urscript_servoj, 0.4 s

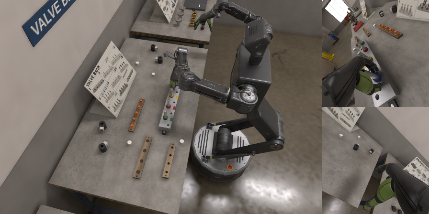R joints 105 105 -76 118 -89 82 -167, 335 -472 218, -1 -1 -100, 100 0 -1, 96, tips 15 -12 123, 23 106 124, 6 106 125, -10 40 66, -21 39 60. L joints 93 -7 -100 72 86 -116 162, 452 -19 66, -1 0 -100, -8 -100 0, 38, tips 15 -21 125, 24 -73 125, 6 -74 125, -10 -40 66, -21 -39 59. Torso joints 353. Base. Camera 281 1034 1212, 15 -59 -80, -97 -24 -1
servoj([1.8376, 1.8380, -1.3238, 2.0624, -1.5452, 1.4286, -2.9108]) # right
rq_move(0) # right
set_thumb([0.015, -0.012, 0.123]) # right
set_index([0.023, 0.106, 0.124]) # right
set_middle([0.006, 0.106, 0.125]) # right
set_ring([-0.010, 0.040, 0.066]) # right
set_little([-0.021, 0.039, 0.060]) # right
servoj([1.6312, -0.1233, -1.7510, 1.2606, 1.5036, -2.0296, 2.8302]) # left
rq_move(155) # left
set_thumb([0.015, -0.021, 0.125]) # left
set_index([0.024, -0.073, 0.125]) # left
set_middle([0.006, -0.074, 0.125]) # left
set_ring([-0.010, -0.040, 0.066]) # left
set_little([-0.021, -0.039, 0.059]) # left
set_torso([0.353])
set_base([0.000, 0.000, 0.0000])

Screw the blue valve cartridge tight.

set_middle([0.005, 0.106, 0.125]) # right
servoj([1.6362, -0.1224, -1.7562, 1.2695, 1.4974, -2.0233, 2.8105]) # left
rq_move(182) # left
set_thumb([0.015, -0.027, 0.125]) # left
set_index([0.024, -0.069, 0.125]) # left
set_middle([0.007, -0.069, 0.125]) # left
set_base([0.000, 0.000, 0.0003])
